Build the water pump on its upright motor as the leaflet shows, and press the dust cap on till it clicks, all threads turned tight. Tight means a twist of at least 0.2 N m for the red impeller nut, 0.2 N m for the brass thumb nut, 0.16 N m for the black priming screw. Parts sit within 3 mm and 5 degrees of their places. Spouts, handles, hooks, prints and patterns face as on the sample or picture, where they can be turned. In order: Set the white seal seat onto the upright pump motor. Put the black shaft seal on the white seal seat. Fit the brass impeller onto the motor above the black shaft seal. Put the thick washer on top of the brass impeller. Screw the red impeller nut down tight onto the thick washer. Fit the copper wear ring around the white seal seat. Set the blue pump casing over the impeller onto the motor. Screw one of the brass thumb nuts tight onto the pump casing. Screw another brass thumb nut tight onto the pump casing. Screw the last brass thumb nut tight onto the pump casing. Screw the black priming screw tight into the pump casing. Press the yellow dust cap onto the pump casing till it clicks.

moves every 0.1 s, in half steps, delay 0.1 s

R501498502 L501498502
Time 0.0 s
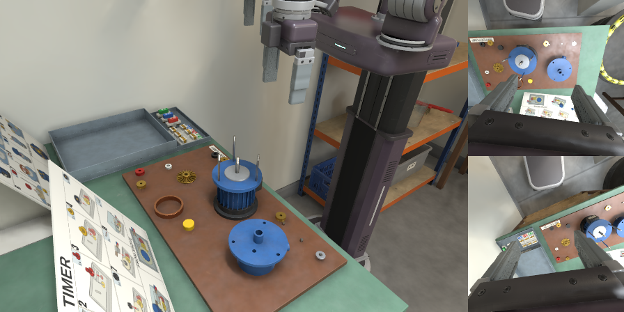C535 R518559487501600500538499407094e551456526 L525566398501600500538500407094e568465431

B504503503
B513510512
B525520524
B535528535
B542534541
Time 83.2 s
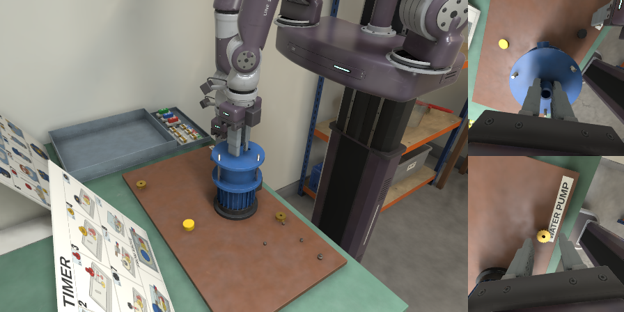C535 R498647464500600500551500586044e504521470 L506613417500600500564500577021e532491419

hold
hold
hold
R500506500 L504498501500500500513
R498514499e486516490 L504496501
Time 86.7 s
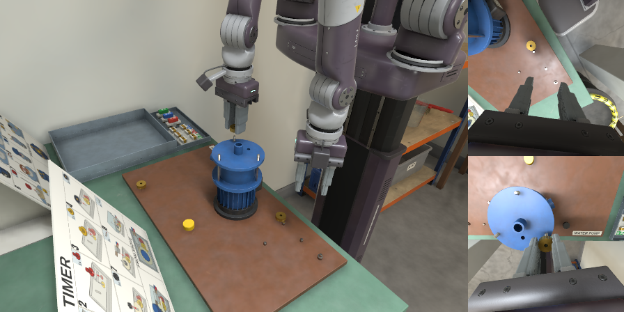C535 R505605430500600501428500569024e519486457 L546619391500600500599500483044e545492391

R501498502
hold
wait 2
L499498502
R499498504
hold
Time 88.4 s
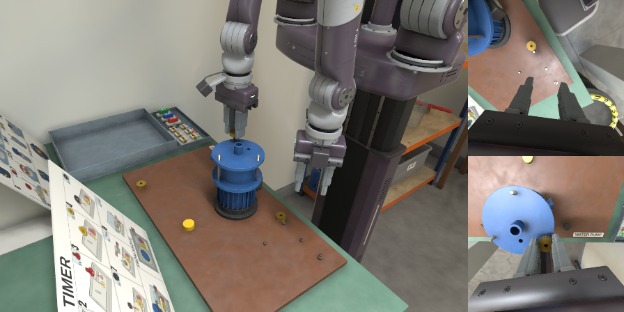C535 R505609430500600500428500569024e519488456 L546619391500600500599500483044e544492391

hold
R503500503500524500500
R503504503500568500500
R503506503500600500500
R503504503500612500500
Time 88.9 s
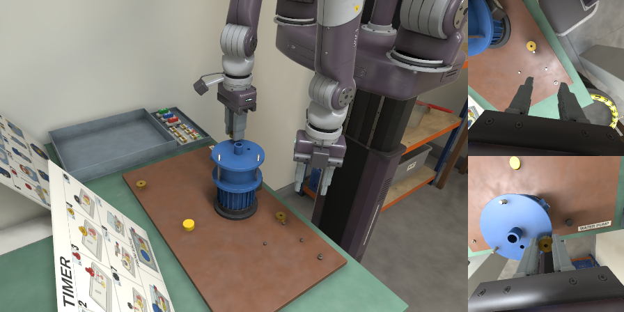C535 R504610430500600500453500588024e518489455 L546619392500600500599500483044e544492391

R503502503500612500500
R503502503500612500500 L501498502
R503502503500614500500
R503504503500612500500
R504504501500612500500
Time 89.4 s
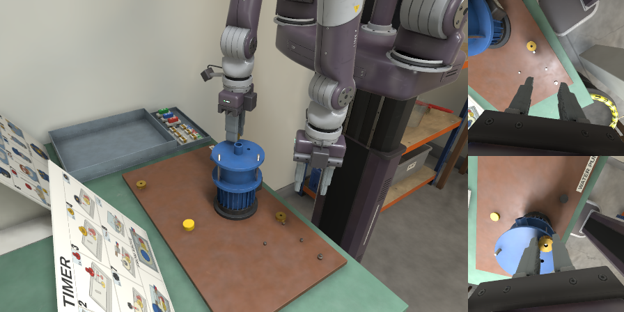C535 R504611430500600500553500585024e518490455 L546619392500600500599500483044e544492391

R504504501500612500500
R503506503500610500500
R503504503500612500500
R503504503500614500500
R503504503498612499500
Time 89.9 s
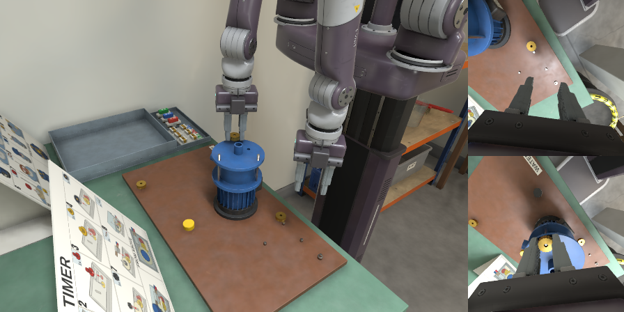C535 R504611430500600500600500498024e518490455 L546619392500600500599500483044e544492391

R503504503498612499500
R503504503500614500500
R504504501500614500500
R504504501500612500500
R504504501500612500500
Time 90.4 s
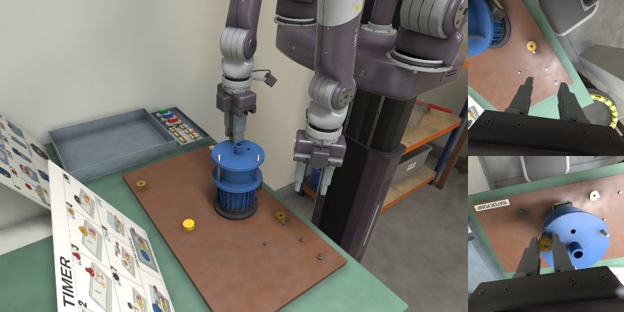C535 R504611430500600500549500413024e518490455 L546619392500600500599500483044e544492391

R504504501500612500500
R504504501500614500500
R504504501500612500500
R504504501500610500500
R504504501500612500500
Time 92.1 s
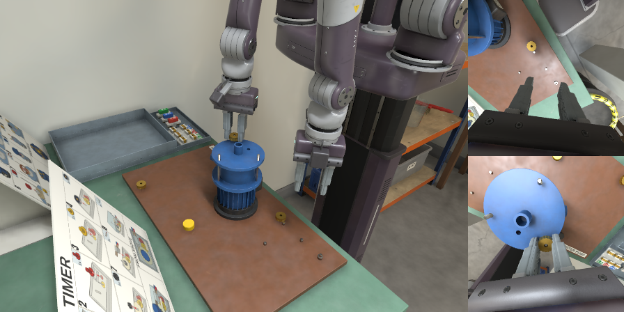C535 R504611430500600500405500530024e518490455 L546619392500600500599500483044e544492391

hold
R501498502500500500500
hold
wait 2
R501498502500500500510
R502502501
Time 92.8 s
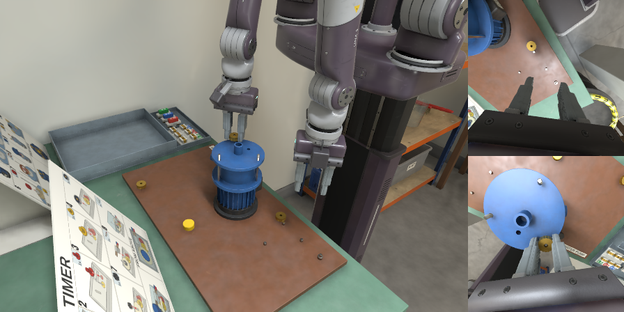C535 R504611430500600500405500530024e518490455 L546619392500600500599500483044e545492391

R502504501500498500500
R502502501
R502500501500490500500
R502498501500452500500
R501498502500414500500
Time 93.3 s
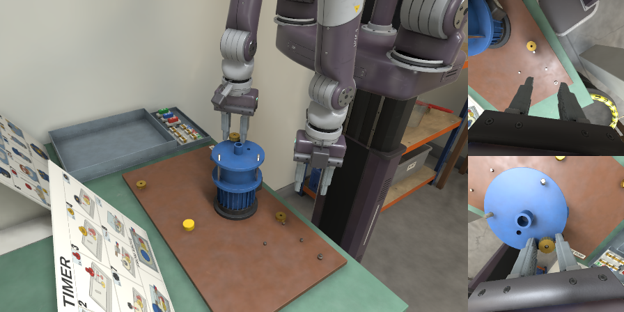C535 R505612430500600500402500522034e518491454 L546619392500600500599500483044e544492391

R501498502500398500500
R501500502500394500500
R501500502500396500500
R501498502500396500500
R501498502501396498500
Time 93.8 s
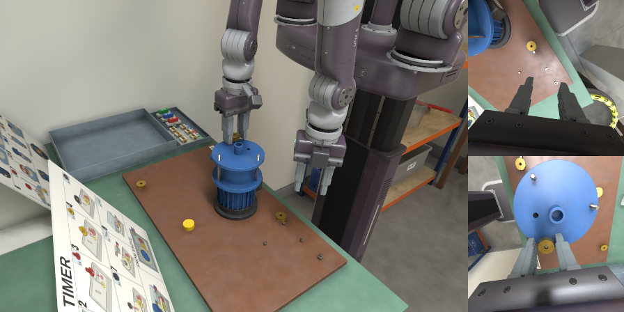C535 R505612430500600500425500434034e518491454 L546619392500600500599500483044e544492391

R501500502501394498500
R501500502500394500500
R501498502500396500500
R501498502500396500500
R501498502500394500500
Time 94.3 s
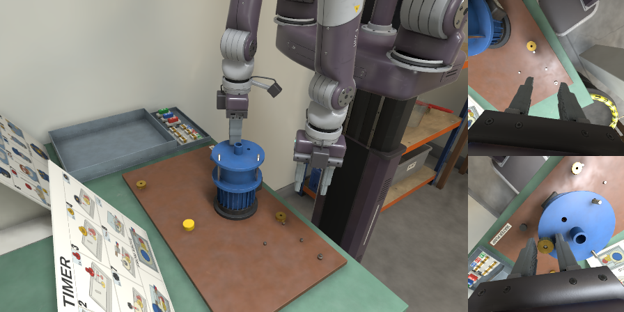C535 R505612430500600500512500401034e517491454 L546619392500600500599500483044e544492391

R501498502500394500500
R502498501500396500500
R502498501500394500500
R499498502500394500500
R499500502500396500500
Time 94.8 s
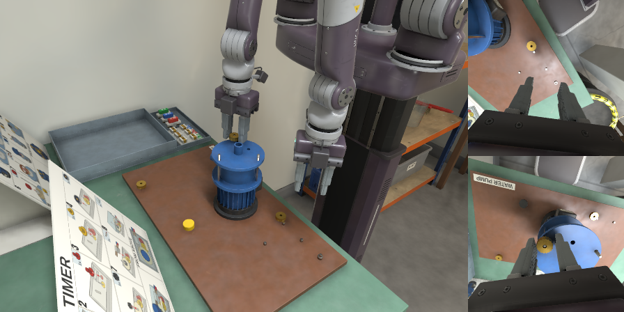C535 R505612430500600500589500455034e517491454 L546619392500600500599500483044e544492391

R501500502500394500500
R501498502500394500500
R501498502500394500500
R501498502500394500500
R501498502500396500500
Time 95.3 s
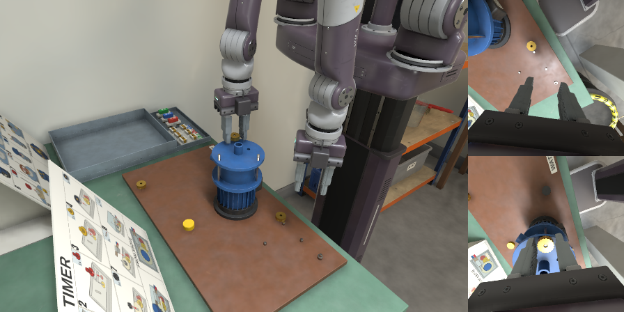C535 R505612430500600500587500549034e517491454 L546619392500600500599500483044e544492391

R501498502500394500500
R501500502500392500500
R502500501500394500500
R502498501499396502500e503502503
R501498502500396500500
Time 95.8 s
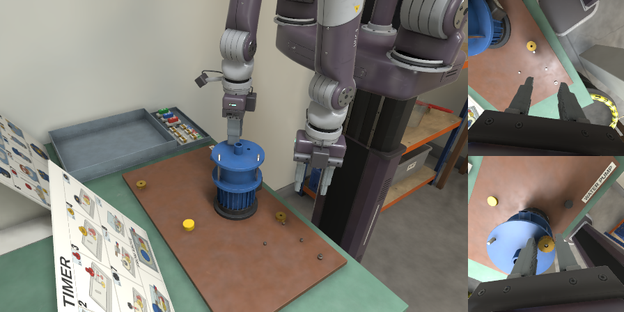C535 R505612430500600500509500600034e517491453 L546619392500600500599500483044e544492391

R501498502500394500500
R499498502500394500500
R501500502500404500500
R501498502500442500500
R501498502500492500466
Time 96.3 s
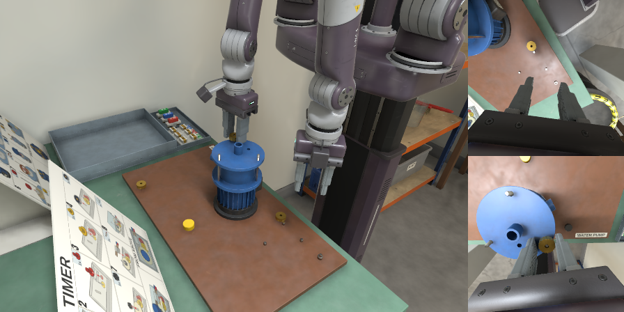C535 R505612430500600500426500568034e517491454 L546619392500600500599500483044e545492391

R501498502500550500500
R502500501498592499500
R502498501499610502500
R502498501499614502500
R502498501500614500500
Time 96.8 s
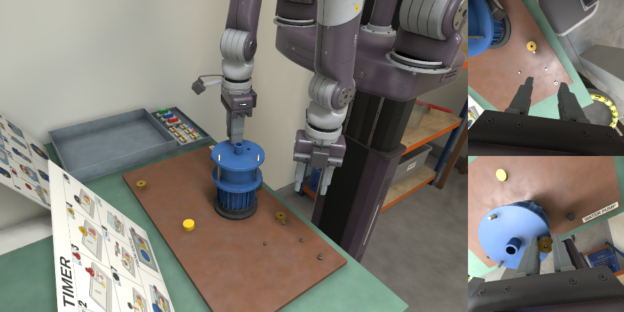C535 R504612430500600500481500598024e517491454 L546619392500600500599500483044e545492391

R502498501498612499500
R502498501498612499500
R504498501500614500500
R504498501500614500500
R504498501500612500500
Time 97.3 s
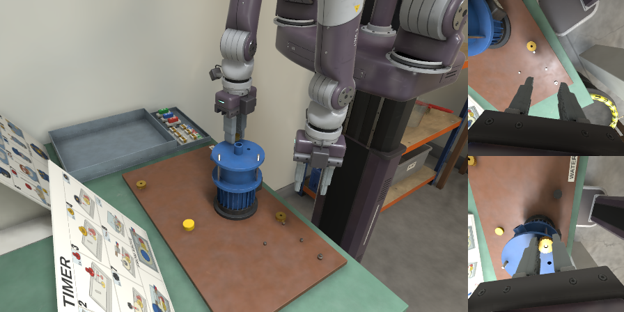C535 R504612430500600500575500566024e517491454 L546619392500600500599500483044e545492391

R504498501500614500500
R504498501500614500500
R504498501498612501500
R504498501499614502500
R504498501500614500500
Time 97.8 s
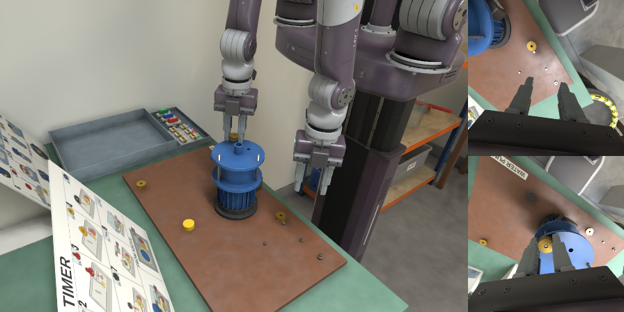C535 R504612430500600500595500468024e517491454 L546619392500600500599500483044e545492391

R504498501500614500500
R504498501500614500500
R504498501498614499500
R504498501499612502500
R504498501500614500500
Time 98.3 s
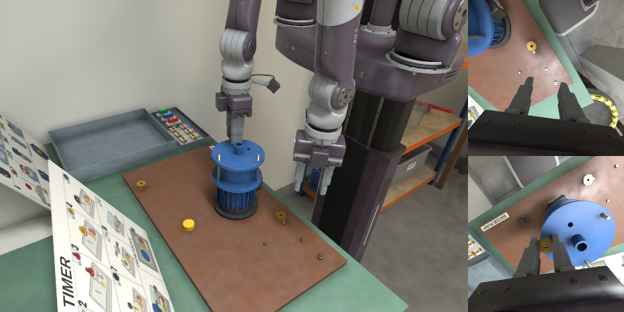C535 R504612430500600500520500402024e517491454 L546619392500600500599500483044e545492391

R504498501498614499500
R504498501498614499500
R504498501500612500500
R504498501500614500500
R504498501499612502500
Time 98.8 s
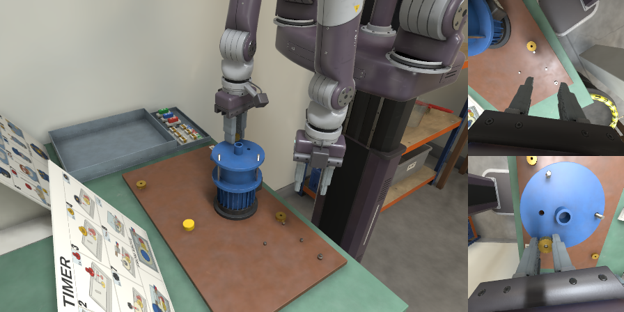C535 R504612430500600500425500434024e517491454 L546619392500600500599500483044e545492391

R504496501499614502500
R504496501498614499500
R502496501498602499500
R502496501499562502500
R502496501499522502500
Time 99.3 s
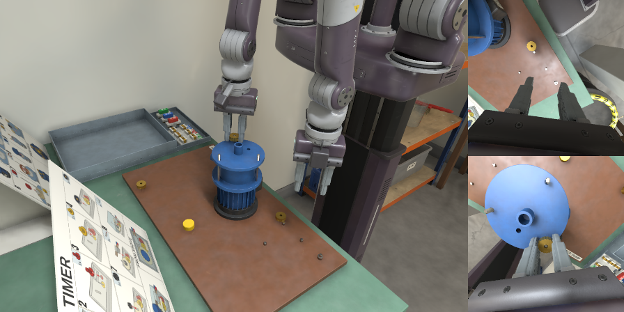C535 R504612430500600500403500525024e517491454 L546619392500600500599500483044e545492391

hold
R502496501500500500500
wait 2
R504496501500456500510
R504496501500412500500
R502498501500396500500
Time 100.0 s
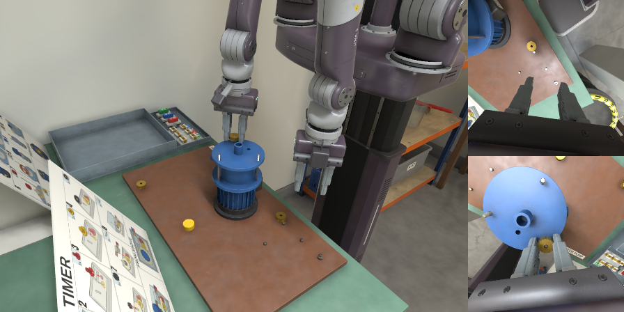C535 R504612430500600500402500517034e517491454 L546619392500600500599500483044e545492391

R501500502500394500500
R501500502500396500500
R501498502500394500500
R501498502501396498500
R501498502501394498500
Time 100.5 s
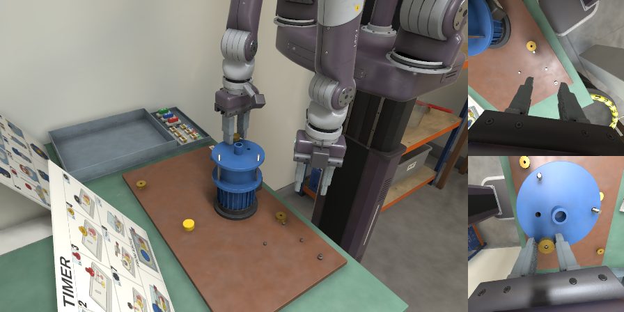C535 R505612430500600500430500428034e517491454 L546619392500600500599500483044e545492391

R499498502500394500500
R501500502500394500500
R502500501500394500500
R502498501500394500500
R501498502500396500500
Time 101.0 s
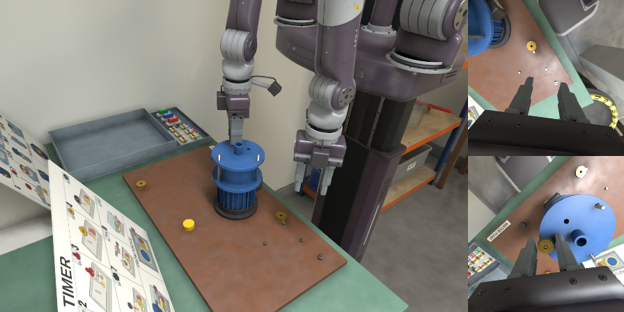C535 R505612430500600500521500402034e517491453 L546619392500600500599500483044e545492391

R501498502500396500500
R501498502500394500500
R501498502500394500500
R499500502500396500500
R499500502500394500500
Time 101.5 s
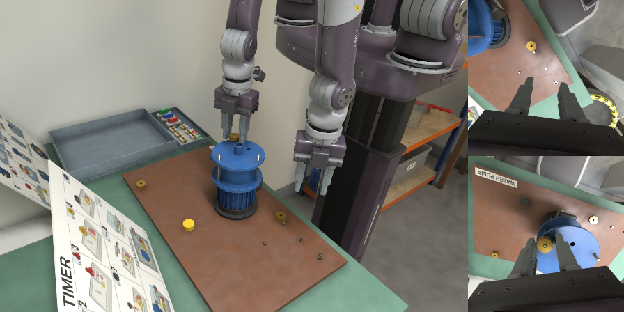C535 R505612430500600500592500462034e517490453 L546619392500600500599500483044e545492391

R501498502500394500500
R501498502500394500500
R501498502500394500500
R501498502500394500500
R501498502500396500500
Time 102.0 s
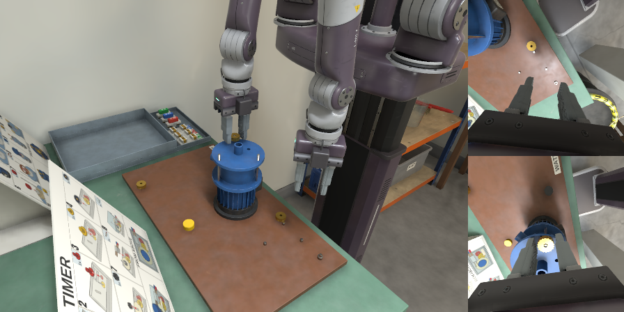C535 R505612430500600500583500556034e517491453 L546619392500600500599500483044e545492391

R502498501500394500500
R502500501499394502500
R501500502499394502500
R501498502500396500500
R499498502500394500500
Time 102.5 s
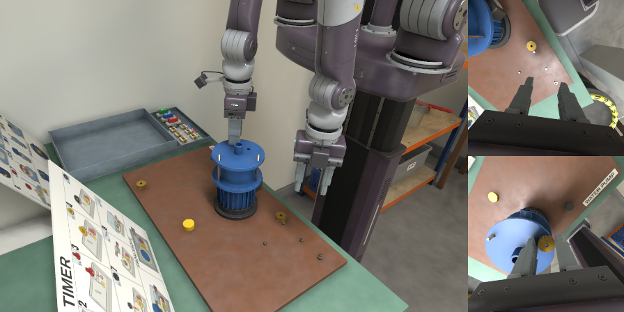C535 R505612430500600500500500600034e517491453 L546619392500600500599500483044e545492391

R499498502500394500500
R501498502500402500500
R501498502500438500500
R501498502500486500466
R502498501500544500500
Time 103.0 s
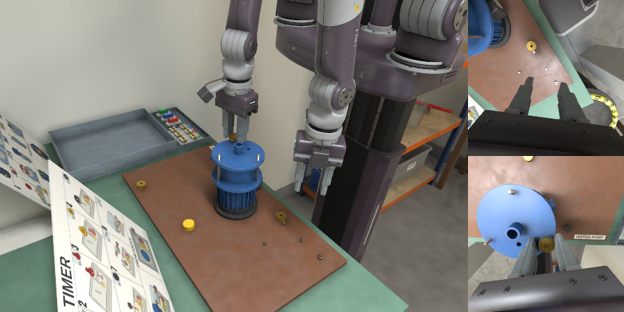C535 R505612430500600500425500566034e517490453 L546619392500600500599500483044e545492391

R502498501500588500500
R504498501500610500500
R504498501500614500500
R502498501500614500500
R502498501499614502500
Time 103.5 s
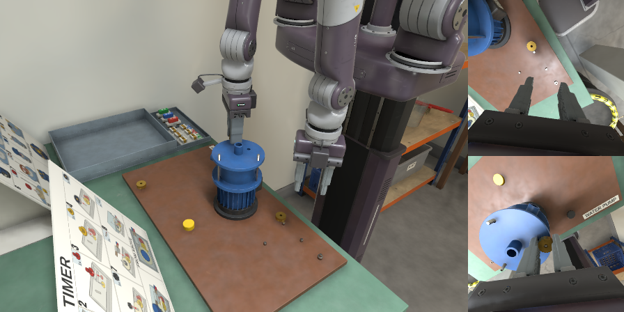C535 R504612430500600500489500599024e517490453 L546619392500600500599500483044e545492391

R502498501499612502500
R504498501498612499500
R504498501498612499500
R502498501500614500500
R502498501500612500500
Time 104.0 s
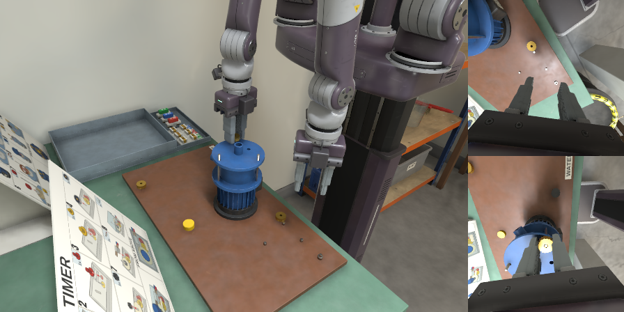C535 R504612430500600500581500559024e517490453 L545619392500600500599500483044e545492391

R504498501500614500500
R504498501500614500500
R504498501500614500500
R504498501499612502500
R504498501499612502500
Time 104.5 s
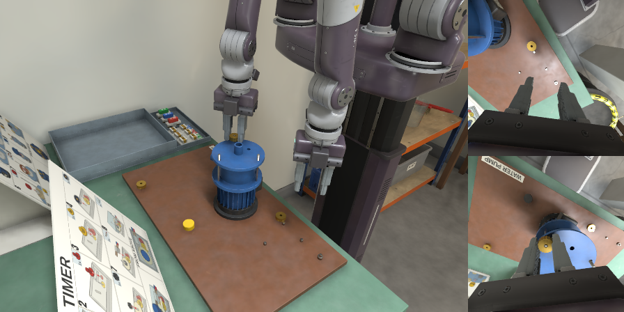C535 R504612430500600500592500460024e517490453 L545619392500600500599500483044e545492391

R504498501500612500500
R504498501498612499500
R504498501498612499500
R504498501500614500500
R504498501500612500500
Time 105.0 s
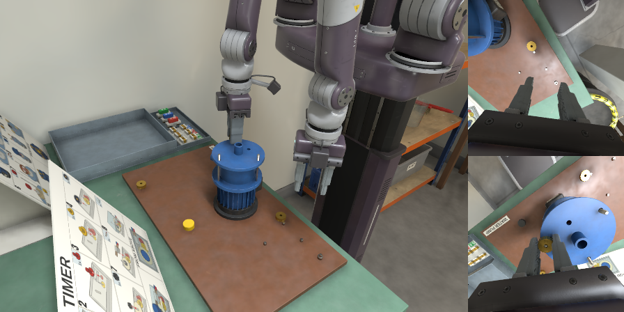C535 R504612430500600500511500401024e517491453 L546619392500600500599500483044e545492391

R504498501500612500500
R504498501500614500500
R504498501499614502500
R504498501499614502500
R504498501498612499500
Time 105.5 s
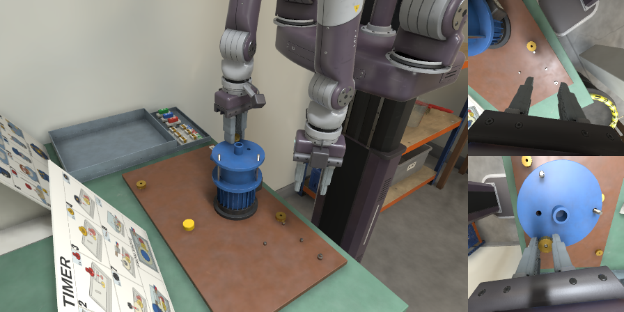C535 R504612430500600500419500441024e517491453 L546619392500600500599500483044e545492391

R504496501498614499500
R502496501500606500500
R502496501500568500500
Re507506506
hold
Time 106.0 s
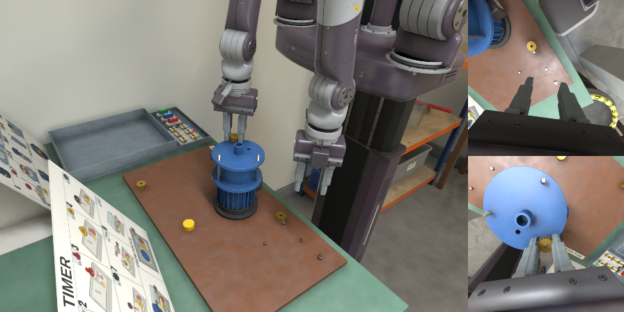C535 R504612430500600500404500527024e517491453 L546619392500600500599500483044e545492391

hold
R504496501500454500510
R504496501500408500500
R502498501500388500500
R502500501500386500500
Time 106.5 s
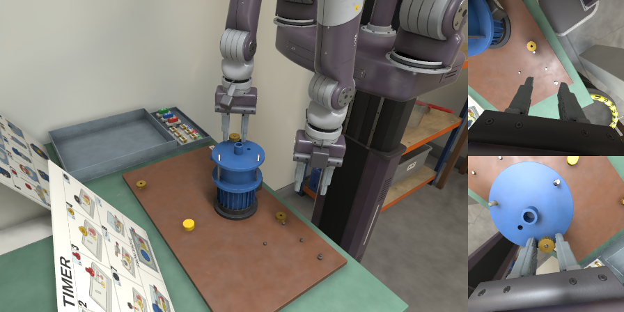C535 R505612430500600500400500496034e517491454 L546619392500600500599500483044e545492391

R501498502500388500500
R501498502500388500500
R501498502500388500500
R501498502500388500500e501504504 Le498500499
R501498502501386498500
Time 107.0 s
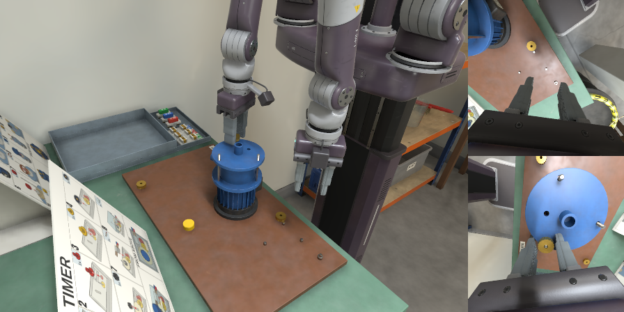C535 R505612430500600500453500412034e517491453 L546619392500600500599500483044e545492391

R501500502501386498500
R499500502500388500500
R499498502500386500500
R501498502500386500500
R501498502500388500500
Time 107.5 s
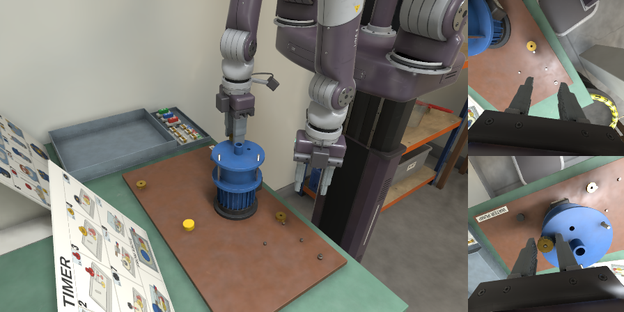C535 R504612430500600500553500415034e517491454 L546619392500600500599500483044e545492391

R501498502500388500500
R501498502500386500500
R501500502500386500500
R501500502500388500500
R502498501500388500500
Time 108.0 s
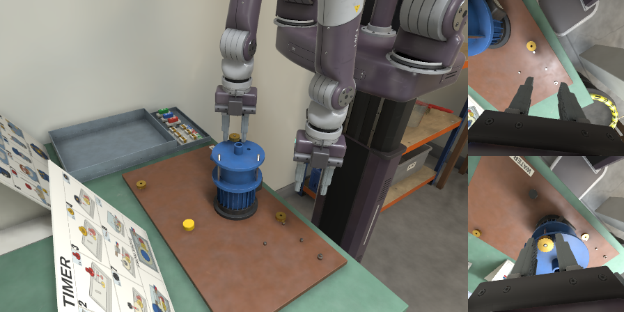C535 R505612430500600500600500503034e517491454 L546619392500600500599500483044e545492391

R502498501500388500500
R501498502500388500500
R501498502499386502500
R501498502499386502500
R501498502500388500500
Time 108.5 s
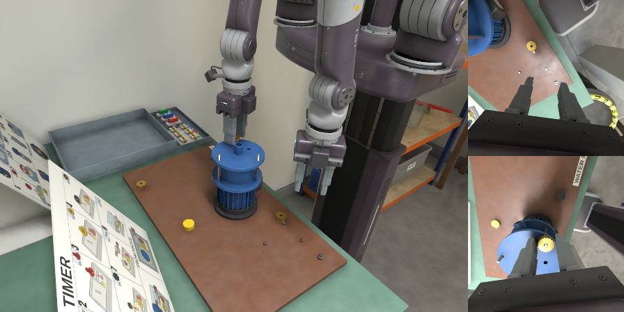C535 R505612430500600500547500588034e517491454 L546619392500600500599500483044e545492391

R499498502500388500500
R499498502500386500500
R501498502500388500500
R502500501500394500500
R502500501500434500500
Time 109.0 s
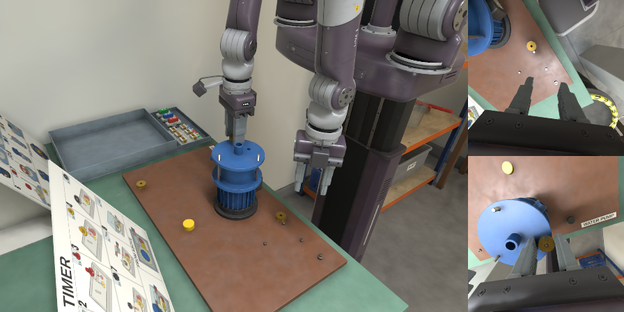C535 R505612430500600500448500585034e517491454 L546619392500600500599500483044e545492391

R501498502500482500466
R501498502500542500500
R502498501500588500500
R504498501500610500500
R504498501500616500500
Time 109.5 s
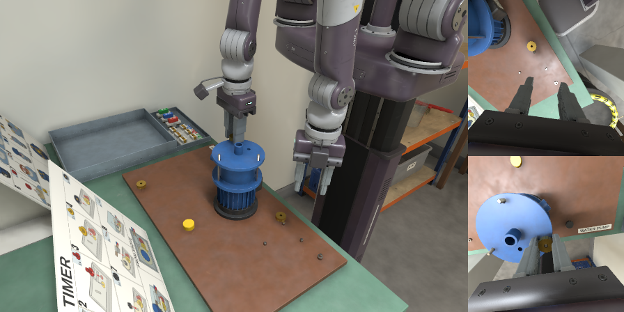C535 R504612430500600500450500587024e517491453 L545619392500600500599500483044e545492391

R504498501499616502500 L502498501
R504498501499616502500
R504498501500614500500
R504498501498614499500
R504498499498614499500
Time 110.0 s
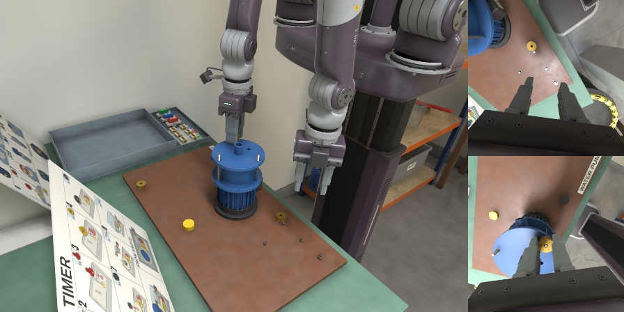C535 R504612430500600500550500587024e517491453 L545619392500600500599500483044e545492391

R504498499498610499500
R504498499498584499500
R502498499500556500500
R502498499500542500500
R502498499500540500500
